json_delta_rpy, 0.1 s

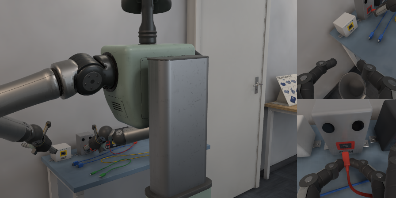R 656 -40 825, 81 0 -59, 1 -100 0, 5, tips 0 -12 143, 23 85 143, 0 11 147, -23 85 143. L 514 247 935, 72 -40 -56, -66 -66 -37, 36, tips 0 28 145, 23 -102 129, 0 -26 147, -23 -98 133. Base. Camera -818 643 1423, 79 -58 -20, -59 -80 -1

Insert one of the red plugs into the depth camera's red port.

{"right": {"position": {"x": 0.5, "y": 0.2, "z": -0.5}, "rotation": {"roll": -0.2, "pitch": -0.2, "yaw": -0.5}, "grip": 0.00}, "left": {"grip": 0.29}}
